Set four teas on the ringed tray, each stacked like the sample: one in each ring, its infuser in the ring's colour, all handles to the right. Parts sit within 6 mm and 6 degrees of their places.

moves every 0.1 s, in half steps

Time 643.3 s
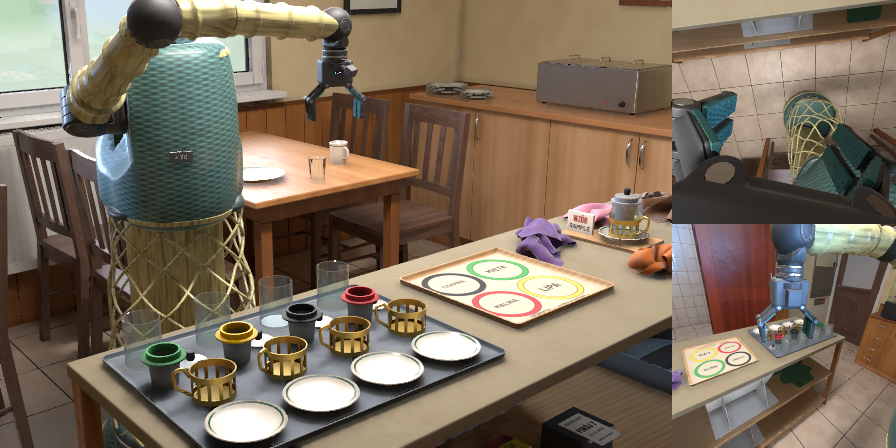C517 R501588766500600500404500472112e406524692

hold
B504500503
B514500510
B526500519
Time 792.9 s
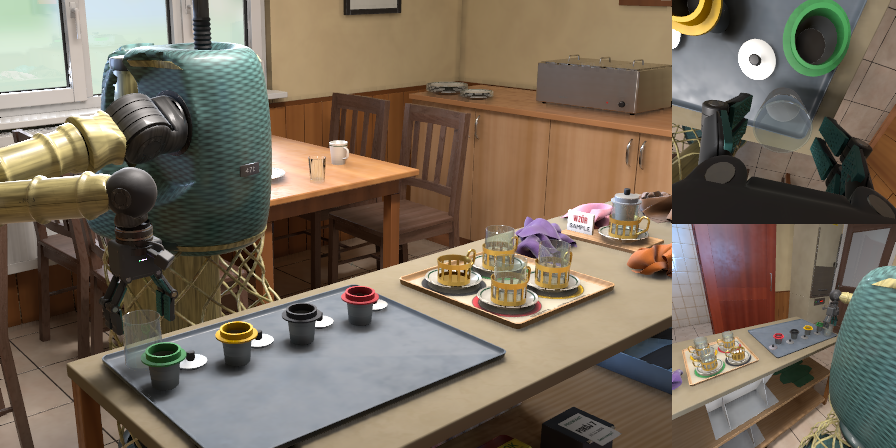C517 R413648587500600500421500438086e298604620

R500506502
hold
R500500502
R502498502500500500475
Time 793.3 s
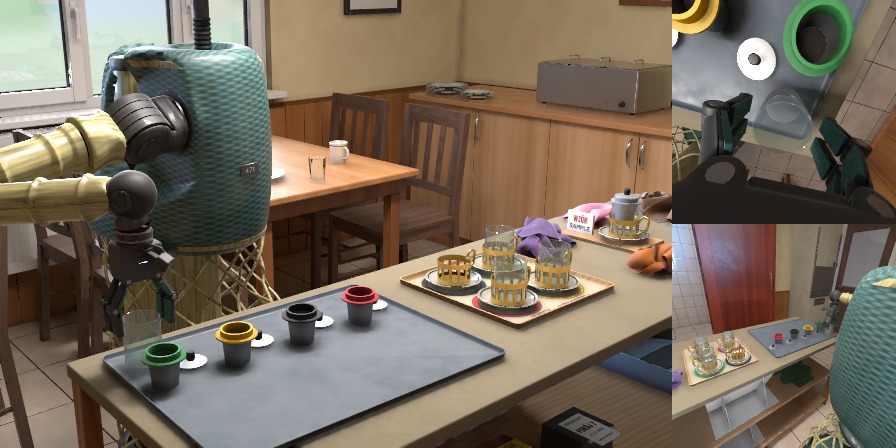C517 R413649587500600500421500438086e298604620

hold
hold
R500500500
hold
hold
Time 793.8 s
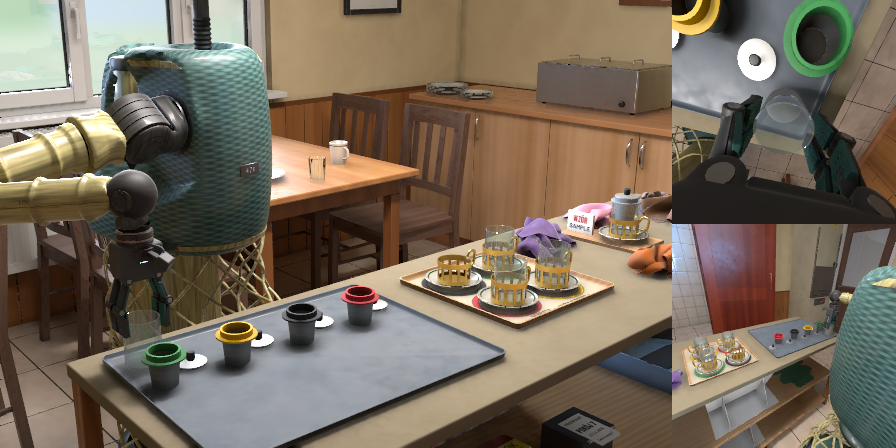C517 R413649587500600500421500438065e298604620

R500490502
R503476504
R511452506
R524432514
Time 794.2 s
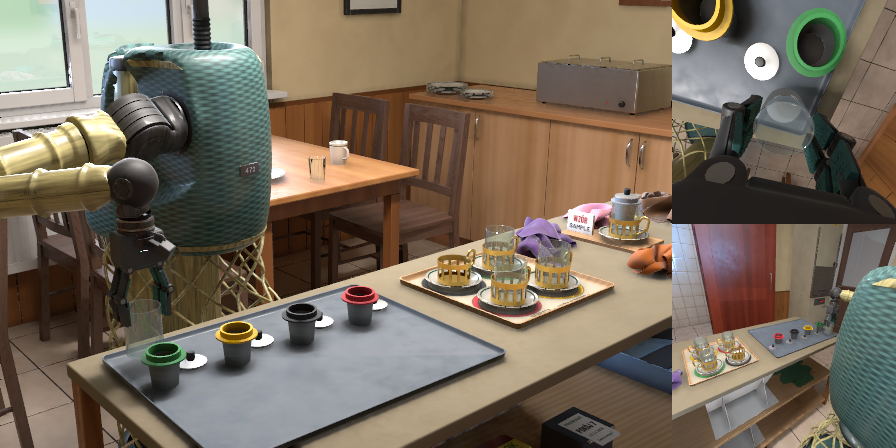C517 R414644587500600500421500438065e299602619

R549424531
R574428547
R592446559
R599464564
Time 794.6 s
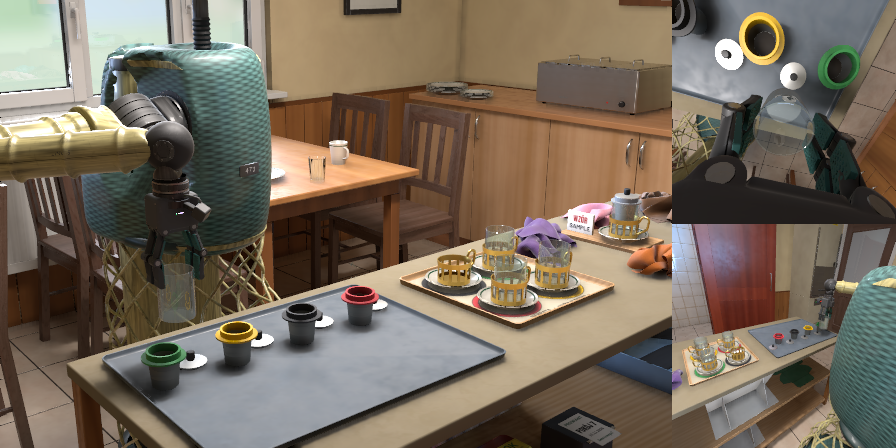C517 R430629598499600500421499438065e309582608

R601478565
R601488565
R605494567
R608496568
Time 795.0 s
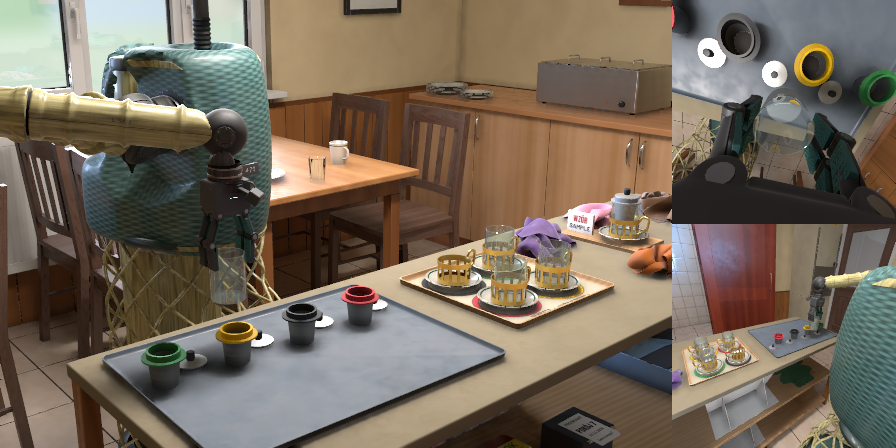C517 R453626612499600500422499438065e332554598

R608496570e634404477
R608496570e637422483
R610498570e642432488
R610498568e641442496
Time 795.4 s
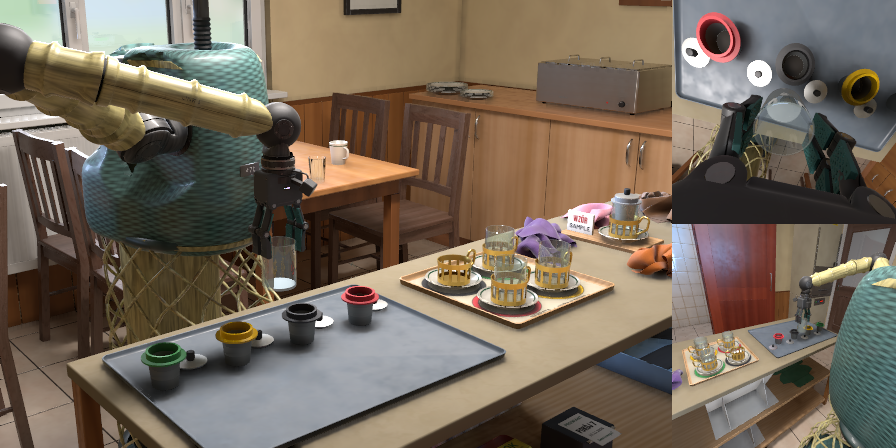C517 R476626626499600500422499438065e362535594

R610498570e640450505
R608496570e639458511
R608496570500500498500e638464517
R610496568e635472522
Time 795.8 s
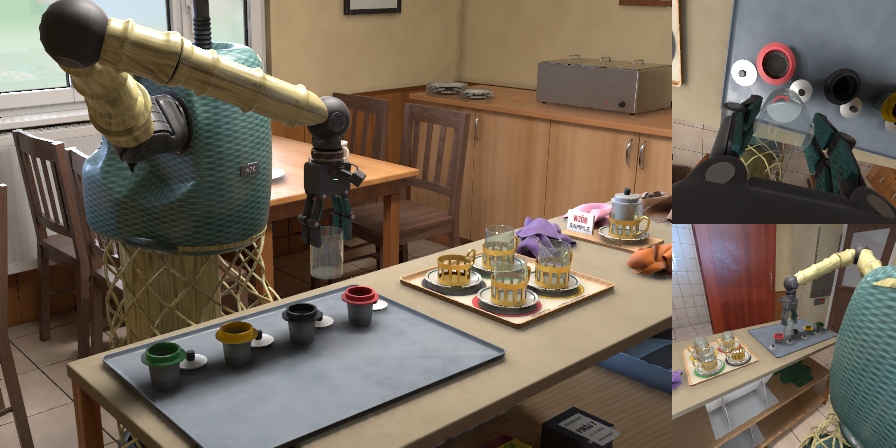C517 R499625641499600499422499438065e393524596

R610498570e632480528
R610498570e627486533
R610498570e623490538
R610496568e618494543
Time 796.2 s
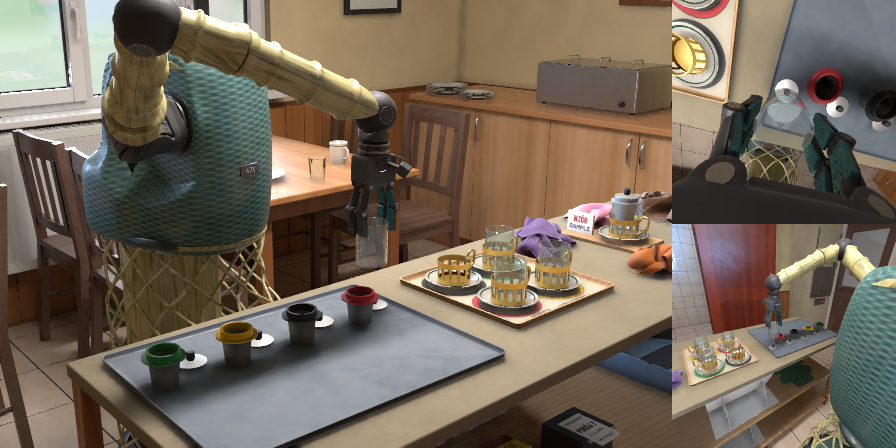C517 R522625656499600500422499438065e421521604

R610498568e614500545
R610498568e611504550
R610498568e609508554
R610498568e604512557
